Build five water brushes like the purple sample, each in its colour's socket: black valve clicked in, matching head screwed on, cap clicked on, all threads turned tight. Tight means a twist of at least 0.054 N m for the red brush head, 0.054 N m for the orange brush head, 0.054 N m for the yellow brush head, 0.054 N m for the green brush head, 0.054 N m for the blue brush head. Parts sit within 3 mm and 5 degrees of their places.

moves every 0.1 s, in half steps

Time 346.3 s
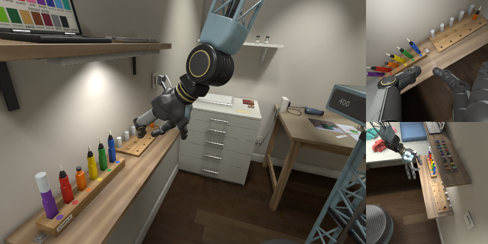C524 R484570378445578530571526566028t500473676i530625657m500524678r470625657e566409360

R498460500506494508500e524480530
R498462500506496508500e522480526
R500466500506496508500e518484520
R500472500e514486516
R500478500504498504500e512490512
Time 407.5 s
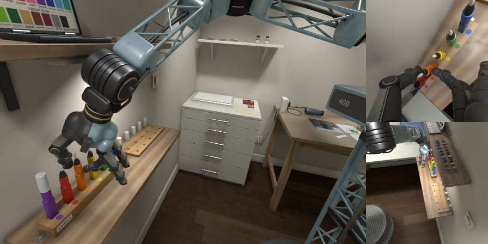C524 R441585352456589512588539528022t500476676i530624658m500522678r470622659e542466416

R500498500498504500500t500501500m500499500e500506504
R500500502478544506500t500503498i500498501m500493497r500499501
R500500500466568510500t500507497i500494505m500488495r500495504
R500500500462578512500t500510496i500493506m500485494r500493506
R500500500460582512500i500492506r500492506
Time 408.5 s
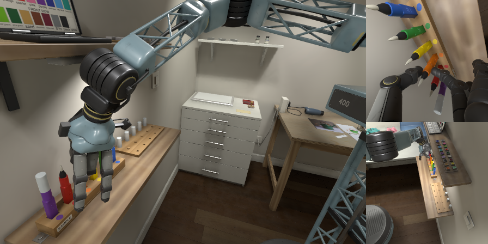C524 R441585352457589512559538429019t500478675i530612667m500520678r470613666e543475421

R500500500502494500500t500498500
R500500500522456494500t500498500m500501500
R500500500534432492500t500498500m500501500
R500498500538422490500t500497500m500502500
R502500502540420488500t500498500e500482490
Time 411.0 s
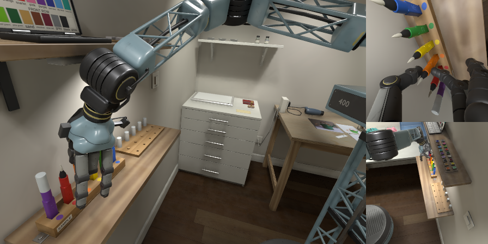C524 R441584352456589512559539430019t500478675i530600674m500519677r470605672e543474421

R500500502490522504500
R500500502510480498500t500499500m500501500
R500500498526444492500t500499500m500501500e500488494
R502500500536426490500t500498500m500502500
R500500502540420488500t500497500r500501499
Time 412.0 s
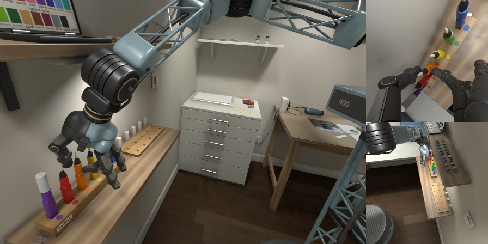C524 R441585352456589512589541520025t500475676i530619661m500522678r470614666e542467417

R500498500512476496500t500505500m500496500
R500500500492518502500t500504500m500500501
R500502500474552506500t500502499i500499501m500496499r500500499
R500500500466568510500t500504498i500495504m500491497r500496503e500520514
R500500500462576512500t500508496i500493506m500485494r500492506
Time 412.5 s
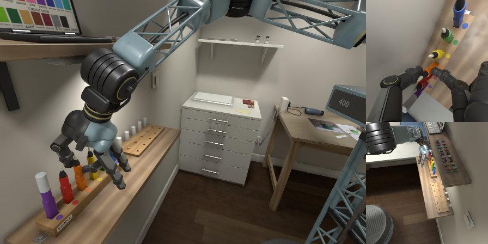C524 R441585352457589512590543509020t500478676i530624657m500521678r470623658e543468417

R500500498462580512500t500508497i500493506r500492506
R500500498460582512500t500509497i500492506m500486495r500492506
R498500498460582512500i500493505r500493505
R498500500464574512500t500504499i500499501m500494498r500499501e502526516
R498500498470562510500t500499500i500505496m500499500r500504497
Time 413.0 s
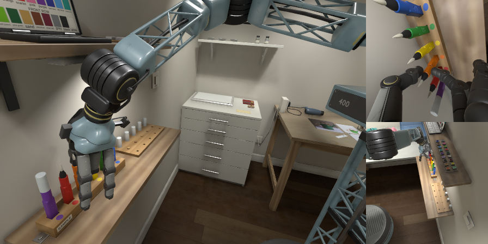C524 R441585352456589513561539431017t500479675i530613666m500520677r470613666e543474421

R500500500486528504500m500501500
R498498498506486498500t500498500
R500500500524450494500i500505496m500501500
R500500500534430492500t500498500i500504497m500502500
R500500500538422490500i500505496m500502500
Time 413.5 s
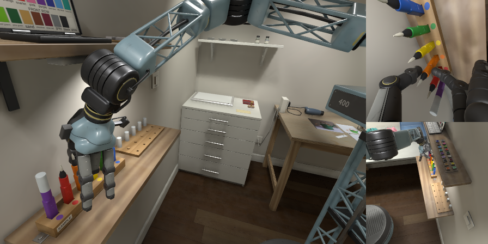C524 R441585352456589512571543444022t500476676i530617664m500521677r470617663e543472420

R500498500540420488500t500499500i500502498m500502500
R500500500540420488500i500501499m500501500e498484488
R500498500540420488500t500499500i500502498r500501499
R502502500536428490500t500503500i500508493m500498501r500507494
R500500500530438492500t500505500m500497501
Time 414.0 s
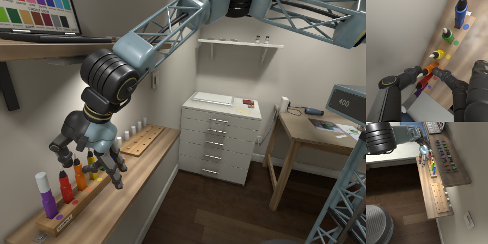C524 R441585352456589512589542517025t500475676i530617664m500523678r470619661e542467417

Rm500496500
R500498502496508500500t500499500m500499500
R500500502478546506500t500502499i500503498m500493498r500499501
R500500500468568510500t500506497i500498501m500488495r500497503
R500500500462576512500t500509496i500493505m500485494r500493505e502524518
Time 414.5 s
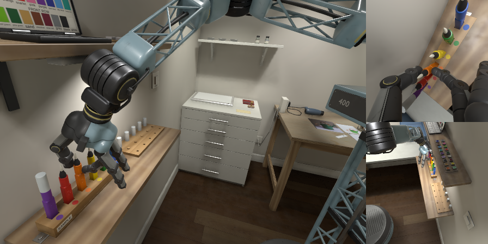C524 R441585352456589513590544505020t500477676i530622660m500521678r470623658e542467417

R500500500460580512500i500492506r500492506
R500500502460580512500t500510497i500492506r500492506
R498498498460580512500i500492505r500492505
R500500498464576510500t500505499i500497502m500492498r500497502
R500500500468566510500t500500499i500504497m500499500r500503497
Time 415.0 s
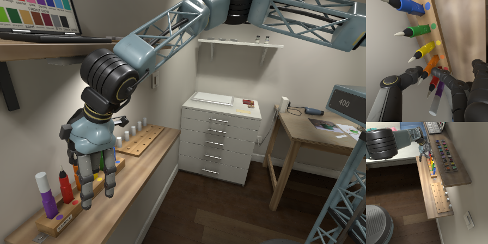C524 R441585352457589512563540433018t500478675i530610668m500520677r470612666e543473420

R500502500482538506500t500499500m500501500r500506496
R500500502502496500500t500498500e502504506
R500500500520456494500m500501500
R500500500534432492500t500498500m500501500
R500500500538422490500t500498500m500501500
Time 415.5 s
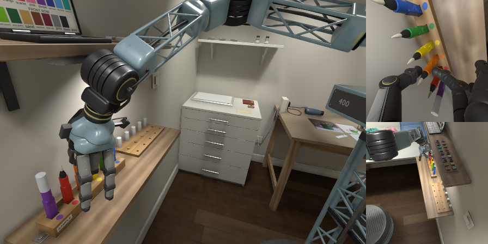C524 R441585352456589512569542441023t500476676i530616664m500522678r470618662e543473420

R500500500540420488500
R500500502540420488500
R500498500538420490500e500480488
R502498498536426490500t500502500i500509493m500498500r500507495
R502500500532436490500t500504500m500496500
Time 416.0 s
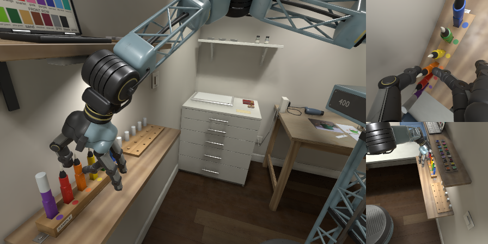C524 R441585352456589512589542514025t500475676i530617663m500522678r470619661e542467417

R500498500520458494500
R500500500500500500500t500501500m500496500e500506504
R500500500480540506500t500502499i500499500m500496498r500499501
R500502500468564508500t500505498i500495504m500491496r500493506
R500500500464574510500t500509497i500493506m500486495
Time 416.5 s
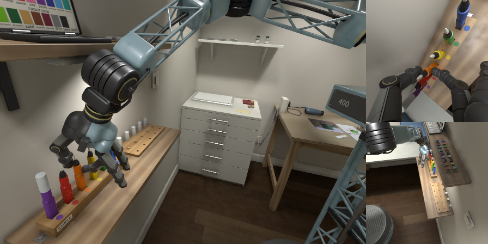C524 R441585352456589512590543508020t500477676i530622659m500520677r470623658e542468417

R500500500462580512500i500492506m500487496r500492506
R500500500460580512500t500509497i500492506r500492506e500526516
R500500500460580512500i500492506r500492506
R498500500462578512500t500506498i500497502m500492497r500496503
R498500500468568510500t500501499i500502498m500498499r500503498
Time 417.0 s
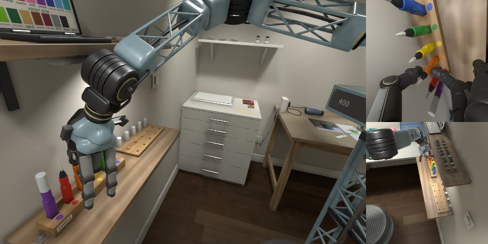C524 R441585352456589512565541435018t500478675i530612667m500519677r470612667e543473420

R500500498478546506500t500499500i500505496m500501500r500505496
R500500502498504502500t500498500
R500500500518464496500m500501500
R500500500532436492500t500498500m500501500e500484492
R500500500538424488500t500497500m500502500
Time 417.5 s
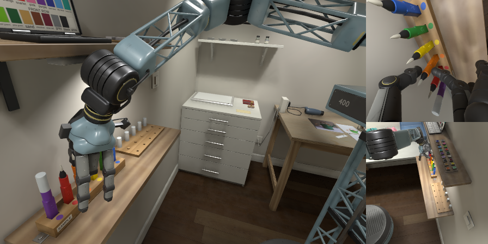C524 R441585352456589513562540433022t500476675i530616663m500521677r470616663e542472420

R500500502540420488500
R500498500538420488500
R502500498538420488500i500503498m500501500r500504497
R500500498536424490500t500501500i500508494m500499500r500508494
R500500500534432490500t500504500m500496500e500488492
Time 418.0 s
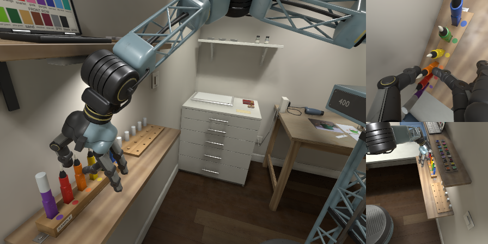C524 R441585352456589512590543512026t500473675i530620661m500523678r470620661e542467416

R500498500526446492500i500505496
R502500502516470496500t500504500r500501499
R500500502t500499500m500501500
Rt500503499i500498501m500495498r500499501
Rt500506498i500494505m500489496r500496504
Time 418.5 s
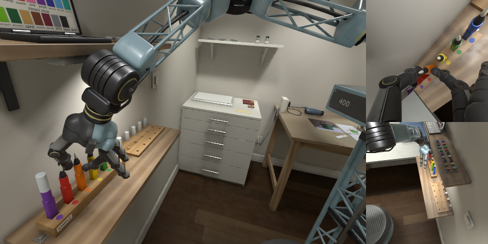C524 R441585352456589513585536539021t500476676i530624658m500520678r470623659e542466415

Rt500506498i500493506m500490497r500492507
R500500500492512502500i500492506r500491507
R500500500482532504500t500506498i500492506m500491497r500492506
R502500500472554506500i500492506r500492506
R500500500466568508500t500507498i500492505m500489497r500492505
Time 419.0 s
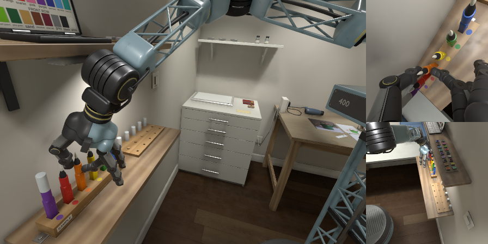C524 R441585352456589512589540523018t500477675i530614665m500518677r470613666e542467417

R500500498464574510500t500508497i500492505m500487495r500493505
R500500500462576512500i500492505r500496502e502522516
R500500500462578512500i500492505m500487496r500496502
R500500500462578512500t500509497i500492505m500488496r500499500
R498500500464574512500t500505499i500497502m500493498
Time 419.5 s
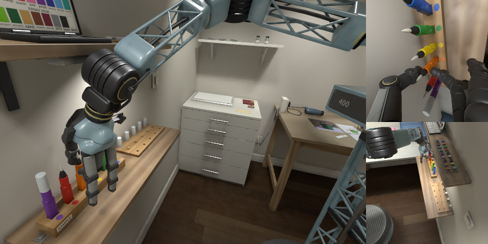C524 R441585352456589512572542445018t500477675i530601674m500518677r470604672e543472420

R500502500468564510500t500501500i500503498m500499500e500526514
R500502500480542506500t500499500i500506496m500501500r500501500
R500502500500500500500t500499500i500505497
R500500500520460494500t500498500m500501500
R500500500532436492500m500502500
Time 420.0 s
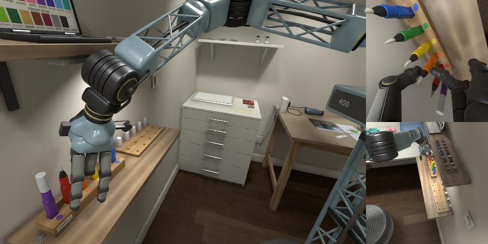C524 R441585352456589512559538429021t500475676i530605671m500519677r470606671e543474421

R500500500536426490500t500498500
R500500500538422490500t500499500
R500500502538422488500
R500498500538424488500i500501499m500501500r500501499e500484490
R500500500538426490500t500501500i500519486m500500501r500519485
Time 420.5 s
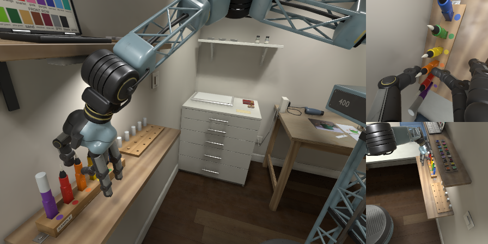C524 R441585352457589512590544496024t500474676i530606671m500521677r470606672e542468417

R500500500532432492500t500505500m500497501
R500498500526448492500
R500498500506488498500t500505500m500496500
R500500500486528504500t500502499i500501499m500495498r500501499
R502502500470558508500t500505498i500496503m500489496r500494505
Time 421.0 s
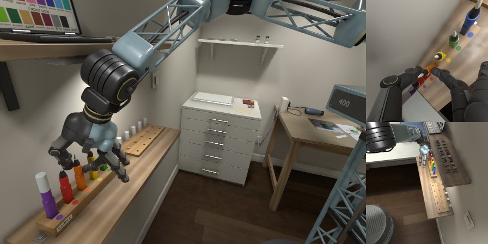C524 R441585352456589512588540524020t500477676i530624657m500520679r470624657e542466416

R502502502464572510500t500508496i500493506m500484493r500493506e502522518
R500500500462578510500i500492506m500486494r500492506
R498500498462578512500t500510497i500492506m500485495r500492506
R498500498462576512500t500510497i500492506r500492506
R500500498462576512500t500509497i500493505m500487496r500493505
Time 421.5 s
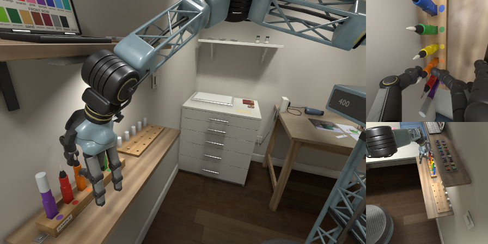C524 R441585352456589511577544453018t500477676i530614666m500519677r470613666e543471419

R500500502466570510500t500504499i500499501m500494498r500499500e502524516
R500500502472560508500t500499500i500504497m500500499r500505496
R500500500488526504500r500506496
R500500500508482498500t500498500m500501500
R500500498526448494500t500498500m500501500
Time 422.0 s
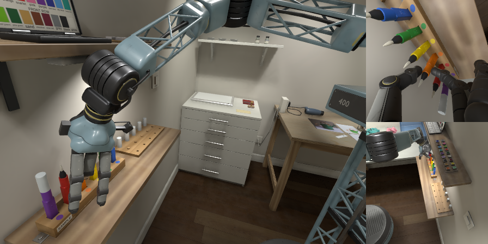C524 R441585352456589512555537425021t500476676i530615665m500520677r470616664e543474421

R500500500534430492500t500497500m500502500
R500500500538424490500m500502500
R500500502538424488500
R500498500538424488500i500501499m500501500r500501499e498486488
R500498498538422488500i500505496m500502500r500504496
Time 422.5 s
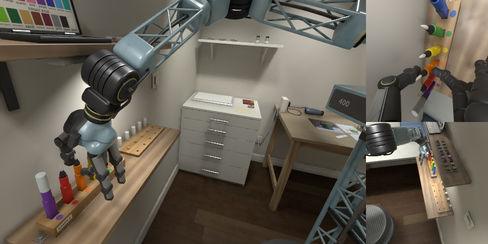C524 R441585352456589512587545479026t500473676i530615664m500522677r470616664e542469418

R502500500536426490500t500503500i500509493m500498501r500509493
R500500502530436492500t500505500m500497501
R500500500518464496500i500505496
R500500502498506500500t500505500m500496500
R500500500480542506500t500501500m500496499
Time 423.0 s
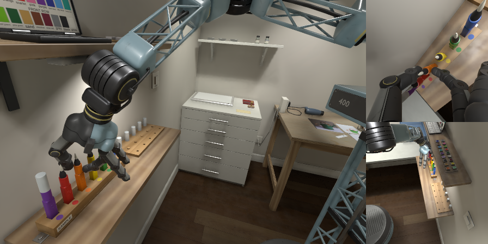C524 R441585352456589512587539530021t500477676i530625657m500521679r470624658e542466416

R500500500468566508500t500504498i500498502m500491496r500498501
R500500500462574510500t500508497i500493506m500486494r500494505e502520516
R500500500462578512500t500510496i500491508m500485494r500491507
R500500500462578512500i500491507m500486495r500492506
R500500498462576512500i500492506r500495504e500524514
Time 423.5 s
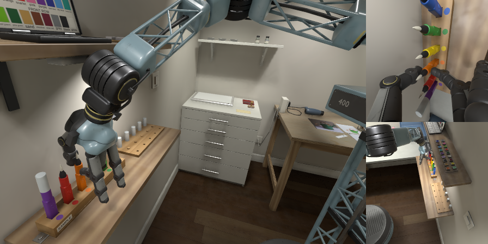C524 R442585352456589512581545461019t500477676i530617664m500519677r470611668e543470419

R498500498464574512500t500507498i500496503m500490497
R500502502468566510500t500502499i500505496m500497499r500504497
R500500500476548508500t500499500i500508494m500501500r500505497
R500500500496508502500i500508494
R500500500516468496500t500498500m500501500
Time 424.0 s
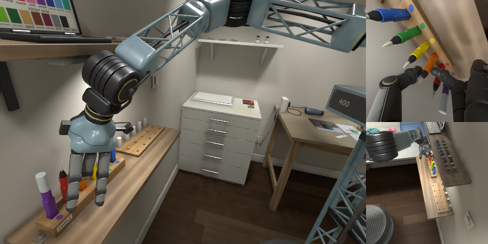C524 R441585352456589512551536422020t500476676i530614666m500520678r470612668e543474421

R500500500530440492500t500498500m500501500
R500500500536428490500t500497500m500503500e500482490
R500500502538424488500
R500500502538422488500i500501499r500501499
R500498498538422488500i500504497m500502500r500506495
